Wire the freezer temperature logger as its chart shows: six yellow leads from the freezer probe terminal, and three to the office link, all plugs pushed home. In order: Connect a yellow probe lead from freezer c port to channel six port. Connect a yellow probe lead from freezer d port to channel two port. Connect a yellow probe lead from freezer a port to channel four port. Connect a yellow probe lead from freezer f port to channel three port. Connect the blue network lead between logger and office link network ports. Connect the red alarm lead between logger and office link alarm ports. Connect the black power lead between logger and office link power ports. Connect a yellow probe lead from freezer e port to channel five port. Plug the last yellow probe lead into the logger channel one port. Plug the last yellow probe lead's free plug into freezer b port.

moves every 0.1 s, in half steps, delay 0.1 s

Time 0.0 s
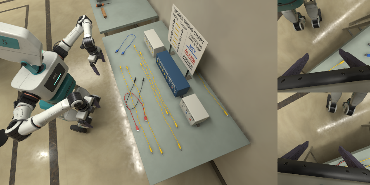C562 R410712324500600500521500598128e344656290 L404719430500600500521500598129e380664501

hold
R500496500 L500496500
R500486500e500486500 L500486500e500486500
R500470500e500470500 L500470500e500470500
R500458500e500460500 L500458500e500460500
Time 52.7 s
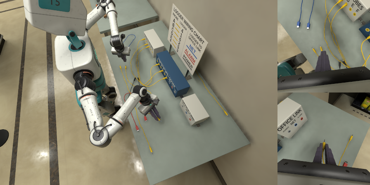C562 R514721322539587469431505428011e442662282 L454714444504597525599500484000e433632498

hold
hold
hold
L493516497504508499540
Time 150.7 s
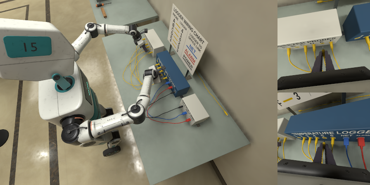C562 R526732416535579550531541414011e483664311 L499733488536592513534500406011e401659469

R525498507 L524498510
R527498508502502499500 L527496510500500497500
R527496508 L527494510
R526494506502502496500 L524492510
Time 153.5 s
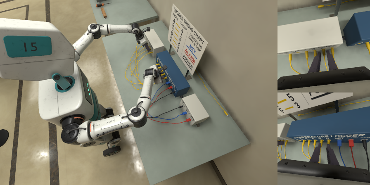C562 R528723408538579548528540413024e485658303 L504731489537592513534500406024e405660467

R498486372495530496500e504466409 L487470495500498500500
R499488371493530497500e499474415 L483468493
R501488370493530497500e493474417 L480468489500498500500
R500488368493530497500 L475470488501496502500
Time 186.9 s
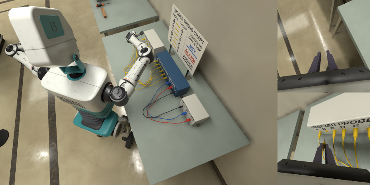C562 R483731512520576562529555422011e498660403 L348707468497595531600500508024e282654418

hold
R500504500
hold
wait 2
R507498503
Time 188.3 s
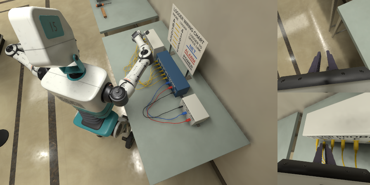C562 R492732516519577561528556422011e497664403 L348707468498595531600500508024e282654418

R532494507502502496500
R535494507
R534498510
R535500512503506493500
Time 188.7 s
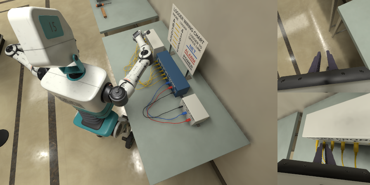C562 R493732516517577561528556422011e498665403 L348707468498595531600500508024e281654418

R536500513
R537498511
R537496508
R526496506504504495500
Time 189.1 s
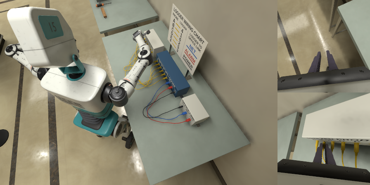C562 R494733516518577561528555422011e497665404 L348707468498595531600500508024e281654418

R513498501
R508498501
hold
R510498500
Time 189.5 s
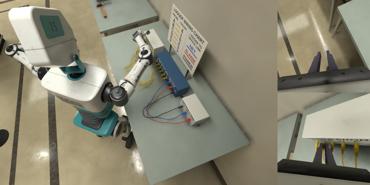C562 R494733517519576562528556422011e497665403 L348707468498595531600500508024e282654418

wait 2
R514496502
R520496503
R527494503
R531492502
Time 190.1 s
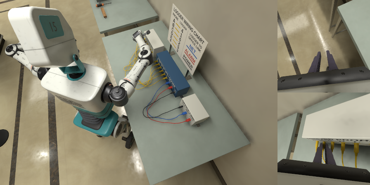C562 R494733517518577561528556422011e497665403 L348707468498595531600500508024e282654418

R535494507504504495500
R537496511
R537498511
R535500512503506493500
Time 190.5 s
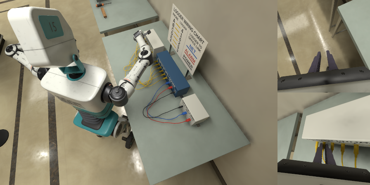C562 R495733517518577561528556422011e497665403 L348707468498595531600500508024e281654418

R539498509
R537496508
R522496504504504495500
R507498500
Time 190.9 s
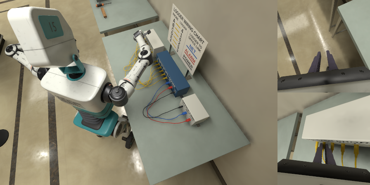C562 R495733517518577561528556422011e497665403 L348707468498595531600500508024e281654418

R504498499502504496500
R504498499e495488503
Re497490502
hold
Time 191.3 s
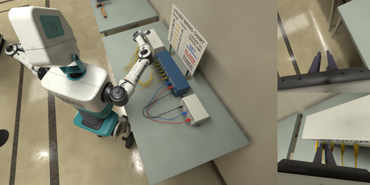C562 R495733517520576562528556422011e497664403 L348707468498595531600500508024e282654419

hold
R502498499
R499500498500500500513
hold
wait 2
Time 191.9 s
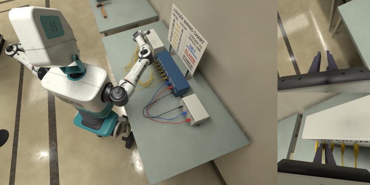C562 R495733517520576562528556422014e497664403 L348707468497595531600500508024e282654418

R499498498
R496486488
R493470473
R487452450497498500500
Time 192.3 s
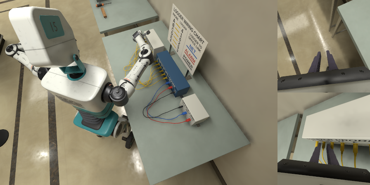C562 R494731515520576562528556422024e498663403 L348708468497595531600500508024e282654418

R481442428492494499500
R472444405485490496500
R465456388479484495500
R463464382477482495500e540450452
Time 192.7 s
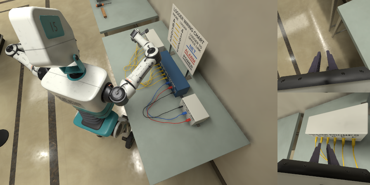C562 R490720501519579559532551421024e509652394 L348707468498595531600500508024e282654418

R463470379475480493500e533452452
R461474376475480493500e526458457
R461476376474482491500e521464461
R461478376474482491500e515464465
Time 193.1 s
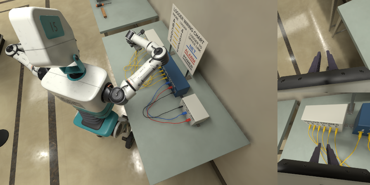C562 R482713474516586548546536419024e517642384 L348708468498595531600500508024e282654418

R460482374474480491500
R461486373475480488500
R463490375475482488500
R462494380476482487500e493470490
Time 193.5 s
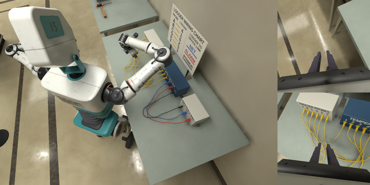C562 R474709447517592535559519422024e520635376 L348707468498595531600500508024e282654418

R465496388479484488500e489472495
R473498414483488490500e490478500
R483500446488492494500e491486501
R492500474
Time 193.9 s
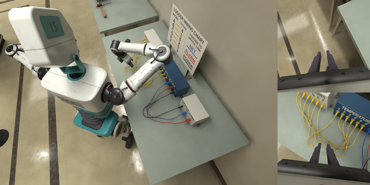C562 R467707424521595525569503428024e518630375 L348707468497595531600500508024e282654418

hold
R499500498
hold
R500500500498500501500
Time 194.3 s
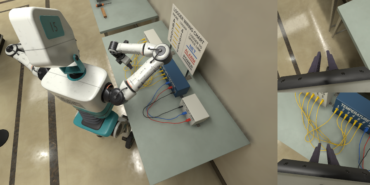C562 R466707421522595522570500429024e518629375 L348707468497595531600500508024e282654418

hold
hold
hold
hold
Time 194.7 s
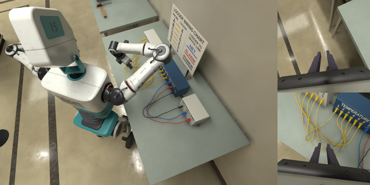C562 R466707421522595522570500429024e518629375 L348707468497595531600500508024e282654418

hold
hold
hold
hold
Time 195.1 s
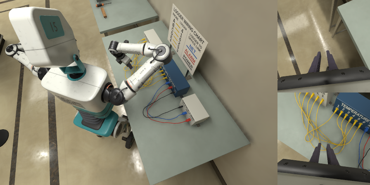C562 R466707421522595522570500429024e518629375 L348707468497595531600500508024e282654418

hold
hold
hold
hold
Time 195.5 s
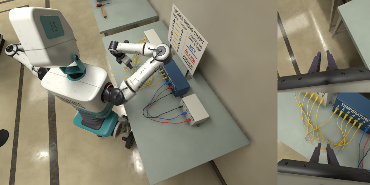C562 R466707421522595522570500429024e518629375 L348707468497595531600500508024e282654418

done
